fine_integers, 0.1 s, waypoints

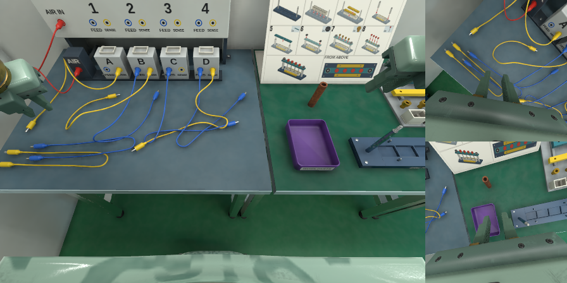R 466 -344 211, 34 0 -94, 0 -100 0, 26. L 447 389 162, 29 18 -94, 52 -85 0, 26. Base. Head 0 59. Camera 154 0 507, 51 0 -86, 0 -100 0
46556,-34420,21129,-30921,50,-5498,2577,44709,38885,16224,-28930,-8090,-5025,2576,0,0,0,16,10296

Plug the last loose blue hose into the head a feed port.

46580,-34400,21137,-30882,-42,-5388,2577,44075,40326,14779,-27990,-10267,-4847,2576,-24,-53,0,107,10215
